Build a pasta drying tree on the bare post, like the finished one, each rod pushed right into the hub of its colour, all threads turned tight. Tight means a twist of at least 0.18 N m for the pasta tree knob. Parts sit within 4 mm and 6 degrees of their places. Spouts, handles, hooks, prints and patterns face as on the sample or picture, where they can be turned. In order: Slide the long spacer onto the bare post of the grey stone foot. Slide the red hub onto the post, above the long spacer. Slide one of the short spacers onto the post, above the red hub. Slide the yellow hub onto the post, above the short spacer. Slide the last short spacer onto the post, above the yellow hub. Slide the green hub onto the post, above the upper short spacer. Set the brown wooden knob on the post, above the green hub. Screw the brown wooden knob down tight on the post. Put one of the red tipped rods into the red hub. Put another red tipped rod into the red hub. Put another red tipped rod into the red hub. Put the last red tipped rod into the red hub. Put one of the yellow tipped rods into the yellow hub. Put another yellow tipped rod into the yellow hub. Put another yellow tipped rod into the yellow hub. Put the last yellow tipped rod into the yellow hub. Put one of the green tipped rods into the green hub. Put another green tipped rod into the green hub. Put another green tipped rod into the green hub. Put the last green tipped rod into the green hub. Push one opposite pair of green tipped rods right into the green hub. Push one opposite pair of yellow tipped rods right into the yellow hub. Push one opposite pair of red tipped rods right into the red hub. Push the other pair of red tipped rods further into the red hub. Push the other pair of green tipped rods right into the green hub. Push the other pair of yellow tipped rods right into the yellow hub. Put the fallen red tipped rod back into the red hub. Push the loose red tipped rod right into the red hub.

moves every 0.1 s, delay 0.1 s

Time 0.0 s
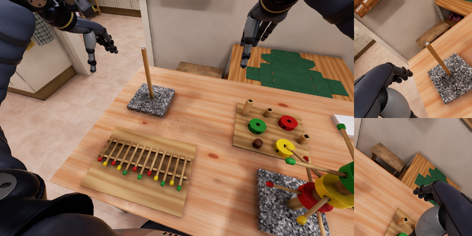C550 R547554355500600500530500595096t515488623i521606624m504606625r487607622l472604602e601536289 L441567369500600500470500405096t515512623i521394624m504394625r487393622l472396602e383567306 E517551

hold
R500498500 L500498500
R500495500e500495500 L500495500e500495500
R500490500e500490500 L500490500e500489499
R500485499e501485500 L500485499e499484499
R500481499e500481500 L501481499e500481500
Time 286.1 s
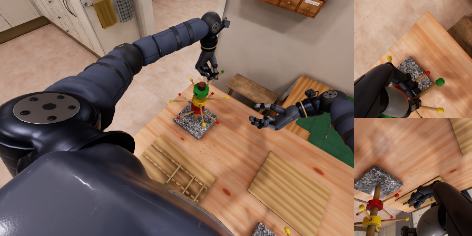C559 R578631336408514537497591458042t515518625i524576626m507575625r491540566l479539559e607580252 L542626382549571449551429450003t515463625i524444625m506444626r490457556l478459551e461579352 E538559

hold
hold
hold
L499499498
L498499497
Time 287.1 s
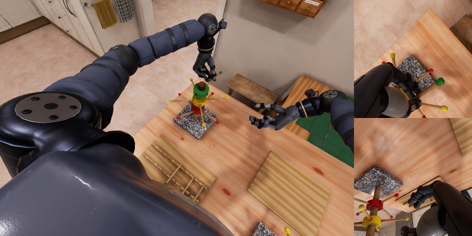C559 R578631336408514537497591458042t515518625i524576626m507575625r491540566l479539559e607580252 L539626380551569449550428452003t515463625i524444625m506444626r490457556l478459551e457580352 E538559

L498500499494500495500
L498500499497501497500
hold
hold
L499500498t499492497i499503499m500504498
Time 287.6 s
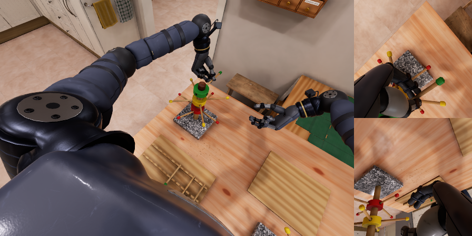C559 R578631336408514537497591458042t515518625i524576626m507575625r491540566l479539559e607580252 L539626380555562444544421457003t515463625i524444625m506444626r490457556l478459551e456582351 E538559

L498500497t500497499i500501500m500501500
Lt500501500i500499500m500499500
L498499498t500502500i500498500m500498500
L497496503t500503500i500497500m500497500
L496493508t500503500i500497500m500497500
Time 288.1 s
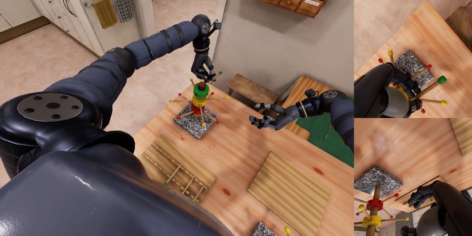C559 R578631336408514537497591458042t515518625i524576626m507575625r491540566l479539559e607580252 L539626379555562444544421457007t516465625i524442625m506442626r490457556l478459551e455582351 E538559

L496492509500502499500i500499500r500501502l500501501
L494493508502505498500r500503503l501503503
L487490510505511495500r500502506l500502505
L479485510508518493500i500499500m500500499r500501504
L473486504510521492500i500499500l500500502
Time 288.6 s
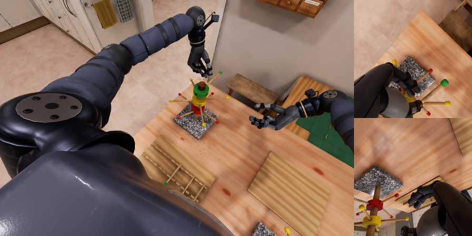C559 R578631336408514537497591458042t515518625i524576626m507575625r491540566l479539559e607580252 L533621385551562440534422448012t516467625i524440625m506440626r490460560l478461555e453579352 E538559

L471490496511522491500r500500502l501500502
L471494490511523492500t499500500
L472497485510524492500r500500502e461493492
L474500480510524492500r500500502l500500502e461493490
L475502477510523492500r500500502
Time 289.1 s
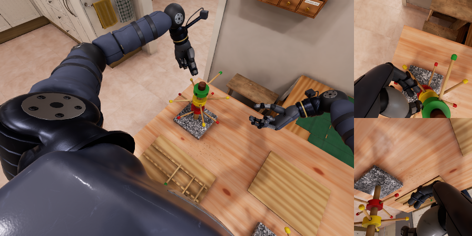C559 R578631336408514537497591458042t515518625i524576626m507575625r491540566l479539559e607580252 L517617380534568435494432427012t515467625i524440625m506440625r490460563l479461557e434577349 E538559

L476504473509523493500r500500502
L477506471509523493500l500500501
L480508469509524492500
L482510467509524492500
L483511465509523492500
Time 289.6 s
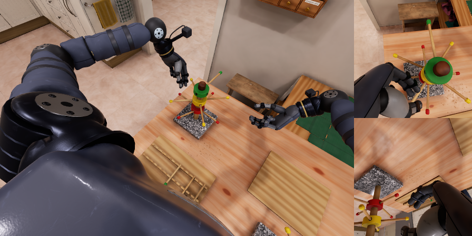C559 R578630336408514537497591458042t515518625i524576626m507575625r491540566l479539559e607580252 L504621365515576437451450428012t515467625i524440625m506440625r490460566l478461559e415572341 E538559

L485513464509523491500
L487515462508523491500
L488516461508523491500
L490518461508524490500
L492519460508524490500
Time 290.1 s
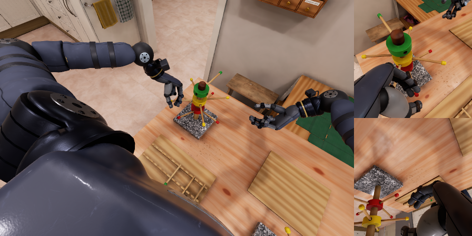C559 R578630336408514537497591458042t515518625i524576626m507575625r491540566l479539559e607580252 L496629344503585447417472451012t515467625i524440625m506440625r490460566l478461559e402564334 E538559

L493520459509523490500
L494522459509523490500
L496523459508523489500
L498524458508522489500
L499527458509522489500
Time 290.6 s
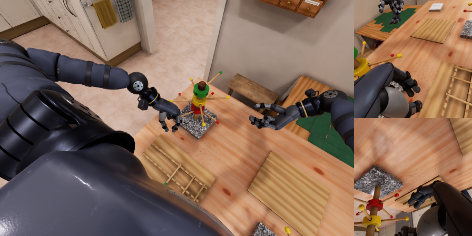C559 R578631336408514537497591458042t515518625i524576626m507575625r491540566l479539559e607580252 L493642322500592461401496490012t515467625i524440625m506440625r490460566l478461559e398562331 E538559

L500529459509523489500
L501530459509523490500
L502532460509523490500
L504536461510523489500
L505538464510522489500
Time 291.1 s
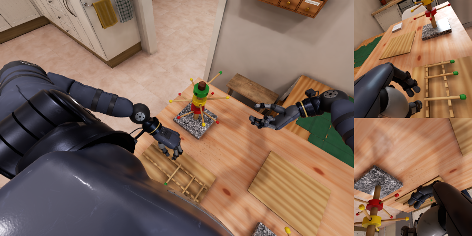C559 R578631336408514537497591458042t515518625i524576626m507575625r491540566l479539559e607580252 L493657302505597475405512529012t515467625i524440625m506440625r490460566l478461559e400575328 E538559

L504537472509519491500e513531493
L502534481507516493500
R500500500 L502524491505511495500
L501513497503506498500
L499505499501503499500
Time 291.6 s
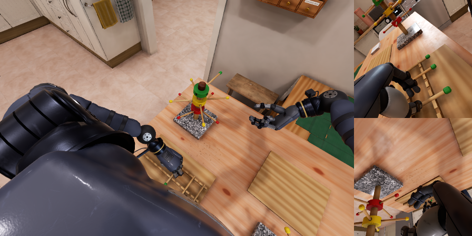C559 R578631336408514538497591458042t515518625i524576626m507575625r491540566l479539559e607580252 L495676289514598487423519561012t515467625i524440625m506440625r490460566l478461559e406591324 E538559

hold
hold
hold
L501503500
L501505500
L501508500501500501500
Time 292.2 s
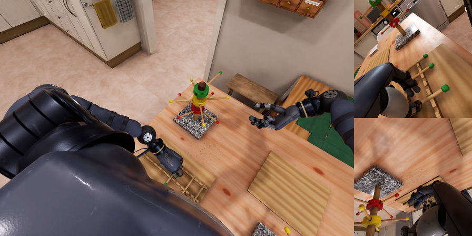C559 R578631336408514537497591458042t515518625i524576626m507575625r491540566l479539559e607580252 L495677289515598487425520563012t515467625i524440625m506440625r490460566l478461559e406592324 E538559

L501510500
L501511501
L500510501500499500500
L500507500
L500504500
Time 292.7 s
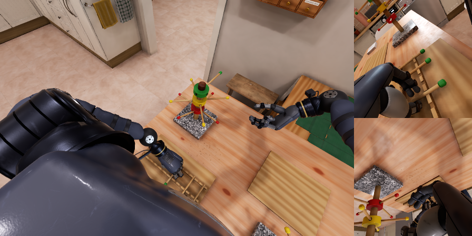C559 R578631336408514537497591458042t515518625i524576626m507575625r491540566l479539559e607580252 L496683290514598488424519562012t515467625i524440625m506440625r490460566l478461559e408595322 E538559

L500502500
hold
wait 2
Lt500494500i500505500m500504500
L500500499500501499500
Lt500494500i500505500m500505500
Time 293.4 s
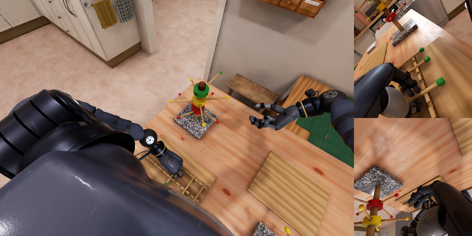C559 R578631336408514537497591458042t515518625i524576626m507575625r491540566l479539559e607580252 L496684290514598488424519562011t515466625i524440625m506440625r490460566l478461559e408596322 E538559

Lt500499499i500501500m500502500
Lt501494498i499502499m500501499
Lt501489496i499504498m500503498r500500498l501499498
Lt502487496i499506498m499504498r500500497
L500499500m499505498l501499497
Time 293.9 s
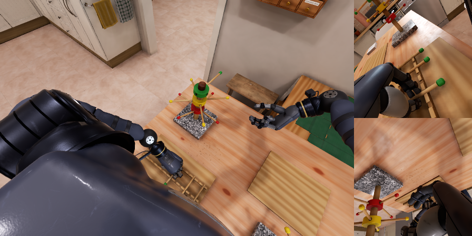C559 R578631336408514537497591458042t515518625i524576626m507575625r491540566l479539559e607580252 L496684289515598488425519563005t515463625i524443626m507443625r490460566l478461559e408596322 E538559

L500497500r500500497
L500494500t501489497r500500497l500500498
L500490500r500500497l500500498
L500488500
L500488500r500500497l500499498
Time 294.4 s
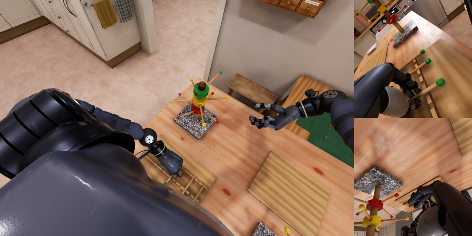C559 R578631336408514537497591458042t515518625i524576626m507575625r491540566l479539559e607580252 L496682289515598488424519563004t515462625i524444626m506443625r490460561l479460556e408595323 E538559

L500488500
L500491500
L500495499r499499498l500499498
L500497499
hold
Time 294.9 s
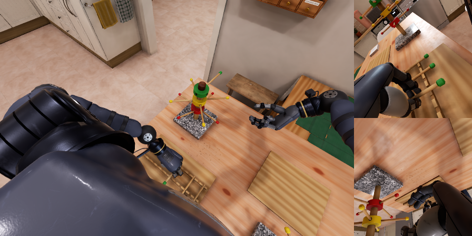C559 R578631336408514537497591458042t515518625i524576626m507575625r491540566l479539559e607580252 L496676290515598488425519563003t515462625i524444626m506443625r490460558l479459553e406592324 E538559

Lr500498499
hold
L500498500
L501489502500497501500
L503477505499492501500
L508466511497487502500
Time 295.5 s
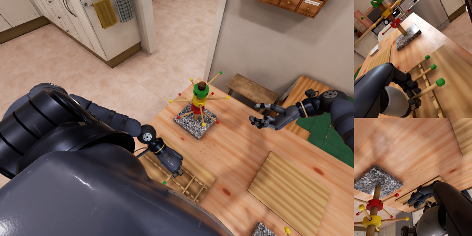C559 R578631336408514537497591458042t515518625i524576626m507575625r491540566l479539559e607580252 L496674290514598488423519561003t515462625i524444626m506443625r490457556l478458551e405590324 E538559

L512459518495483503500
L515458523493480504500
L517461525491478505500
L518466526490477506500
L519470526489477506500
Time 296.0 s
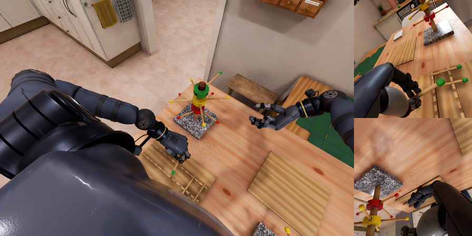C559 R578631336408514537497591458042t515518625i524576626m507575625r491540566l479539559e607580252 L501655298513598484408518535003t515462625i524444626m506443625r490457556l478458551e402580327 E538559

L519473527489478506500
L520475527489478507500
L522475528490478508500
L524476530492478509500
L528477533495478510500
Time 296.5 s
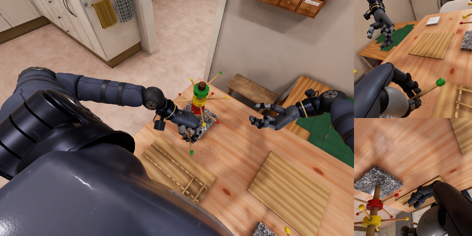C559 R578631336408514537497591458042t515518625i524576626m507575625r491540566l479539559e607580252 L513638314511594468401507487003t515462625i524444626m506443625r490457556l478458551e405582330 E538559

L532477536498478511500
L535479537505480510500
L536484537512483510500
L535490534517485508500
L532494530519487506500
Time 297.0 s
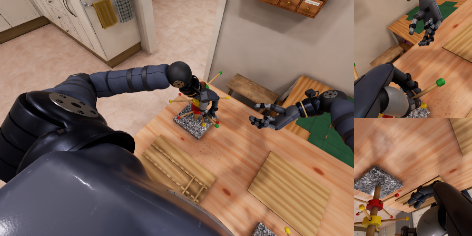C559 R578631336408514538497591458042t515518625i524576626m507575625r491540566l479539559e607580252 L531626334505597474414491450003t515462625i524444626m506443625r490457556l478458551e428594338 E538559

L525500524517487505500
L517504519512486504500
L508504513507488502500
L501503508503492501500
L498502503501496501500
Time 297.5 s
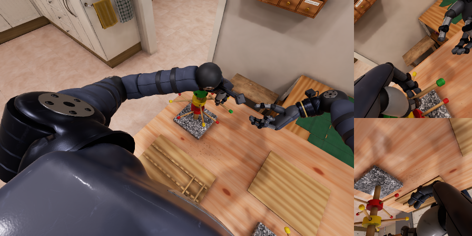C559 R578631336408514538497591458042t515518625i524576626m507575625r491540566l479539559e607580252 L543626347500600500430499429003t515462625i524444626m506443625r490457556l478458551e448600340 E538559

L499501500
hold
hold
L499500501500500499500
L497499501
L496499502
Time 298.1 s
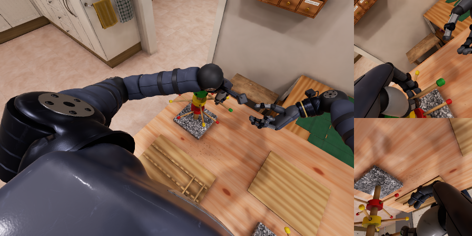C559 R578631336408514537497591458042t515518625i524576626m507575625r491540566l479539559e607580252 L542626349499600500433500426003t515462625i524444626m506443625r490457556l478458551e448600340 E538559

L496500503501500499500
L497500502503500497500
L497500501504500496500t501490496i498507497
L497500501505500495500
L497500501506500495500
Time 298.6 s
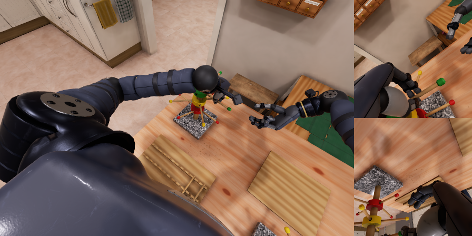C558 R578631336408514537497591458042t515518625i524576626m507575625r491540566l479539559e607580252 L541626350503600504433505426003t515462625i524444626m506443625r490457556l478458551e444600339 E538559

L497500501504500497500
L498500501
hold
hold
L499500502495500505500
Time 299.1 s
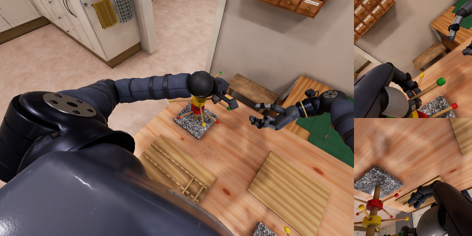C558 R578631336408514537497591458042t515518625i524576626m507575625r491540566l479539559e607580252 L540626350508599509433513427003t516462624i523444625m506443625r490457556l478458551e441601338 E538559

L500500503491500509500t499490497i499505499
L500499503493500506500
hold
hold
hold
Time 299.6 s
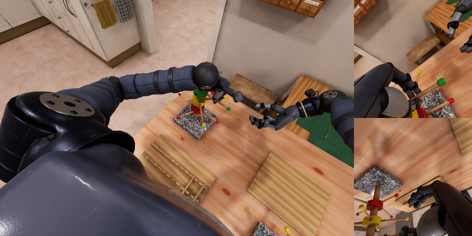C559 R578631336408514537497591458042t515518625i524576626m507575625r491540566l479539559e607580252 L540626350501600500432501427004t515462624i524444626m506443625r490457556l478458551e445599340 E538559

Lt499495499i499503499m500503499
L498501502t500501500i500501500m500501500
Lt500502500i500499500m500499500
L498499502t500502500i500497500m500497500e500496503
L500494499t500503500i500496500m500496500
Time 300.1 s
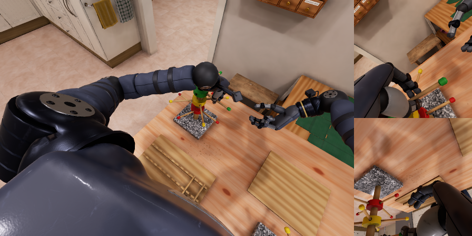C559 R578631336408514537497591458042t515518625i524576626m507575625r491540566l479539559e607580252 L540626350500600500432501427007t515465625i524443626m506442625r490457556l478458551e445599340 E538559

L502489497m500498500
L503488496i500498500r500502502l500501502
L501490494500501500500r500502506l500501503
L496494486499508499500r500500505l500501503
L491498476497516498500r500501503l501502504
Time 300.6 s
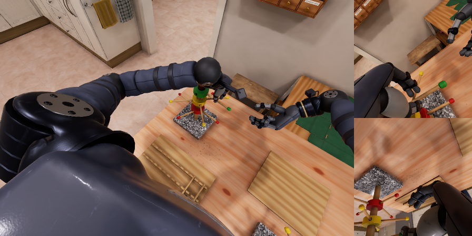C559 R578631336408514537497591458042t515518625i524576626m507575625r491540566l479539559e607580252 L540621348501600500431501428012t515467625i523439626m506440625r490459560l478459554e447598341 E538559

L486508469494520497500r500500502
L483517466491522496500r500500502l501501503
L482525463489522495500r500499503
L482529461489521494500r500500502l500500502
L482532460491521493500r500500502
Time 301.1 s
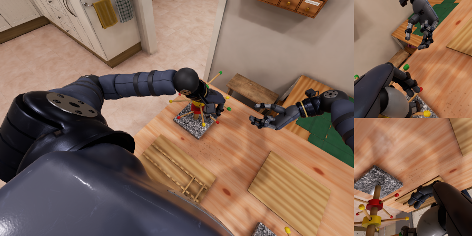C559 R578631336408514537497591458042t515518625i524576626m507575625r491540566l479539559e607580252 L532629329505599485408499460012t515467625i523439626m506440625r490459564l479461558e431596338 E538559

L482533460495522493500r500501501l500500501
L482534460499522492500r500501501
L483534459502522492500
L484534460505523493500
L485534461507523493500
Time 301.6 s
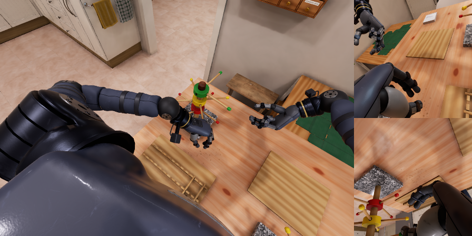C559 R578631336408514537497591458042t515518625i524576626m507575625r491540566l479539559e607580252 L524645309510597477400509497012t515467625i523439626m506440625r490460566l479461559e416594330 E538559

L486534461507522494500
L486534462508522494500
L486535462508523495500
L486536463507523495500
L489532469505520496500
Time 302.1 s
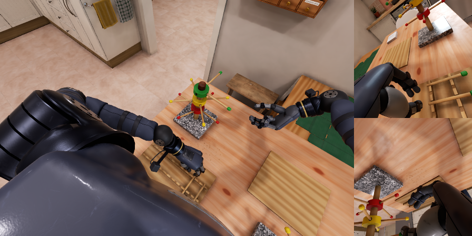C559 R578631336408514537497591458042t515518625i524576626m507575625r491540566l479539559e607580252 L515665288513598486410518540012t515467625i523439626m506440625r490460566l479461559e415598326 E538559

L492527476503516498500
L495519486501510499500
L498511494500505499500
L499505498
hold
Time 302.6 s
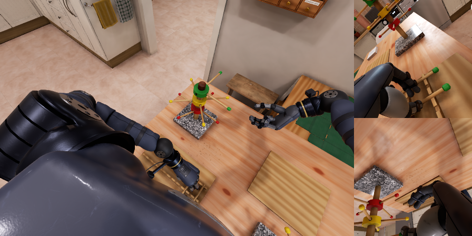C559 R578631336408514537497591458042t515518625i524576626m507575625r491540566l479539559e607580252 L511678277515598488425519563012t515467625i523439626m506440625r490460566l479461559e421602327 E538559

hold
hold
L500503500
L500507500
L500510500
L499512499
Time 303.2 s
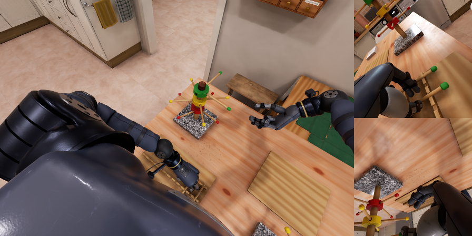C559 R578631336408514538497591458042t515518625i524576626m507575625r491540566l479539559e607580252 L511680277515598488424519563012t515467625i523439626m506440625r490460566l479461559e422603327 E538559

L499510499
L500506500
hold
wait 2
Lt500494500i500506500m500505500
L499500500499500501500
